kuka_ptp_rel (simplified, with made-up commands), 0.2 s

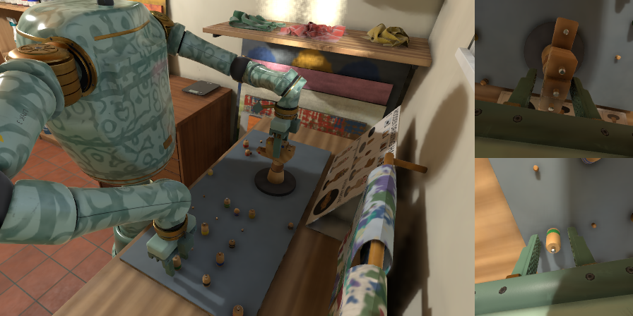R joints 87 70 -126 126 -138 69 -117, 288 -319 35, 0 0 -100, 30 95 0, 41. L joints 69 14 -68 80 108 -125 85, 495 63 149, 0 0 -100, 30 95 0, 50. Torso joints 459. Base. Camera 483 -671 617, -14 81 -58, 98 19 4

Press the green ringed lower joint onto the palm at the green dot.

R: PTP_REL {A1 -0.05, A2 0.00, A3 0.05, A4 -0.04, A5 0.03, A6 0.00, A7 0.21}
R: GRIP(5.6)
L: PTP_REL {A1 2.81, A2 0.44, A3 -0.63, A4 0.92, A5 3.95, A6 -1.78, A7 2.28}
